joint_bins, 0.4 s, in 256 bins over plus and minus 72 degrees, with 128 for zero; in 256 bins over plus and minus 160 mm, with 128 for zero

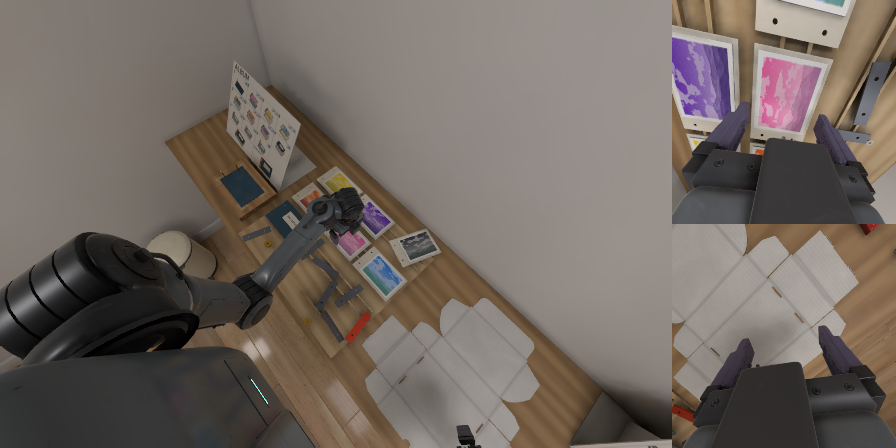R joints -42 3 13 136 -3 -78 31, 251 -356 131, 27 -20 -94, -56 -83 2, 94. L joints 4 -3 10 92 -30 -96 -72, 451 260 63, 1 0 -100, -100 5 -1, 94. Torso joints 577. Base. Head 47 66. Camera 201 43 867, 28 30 -91, 73 -68 0

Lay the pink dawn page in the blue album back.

128 128 128 128 128 128 128 255 133 130 126 116 130 127 129 255 128 128 128 128 128 128
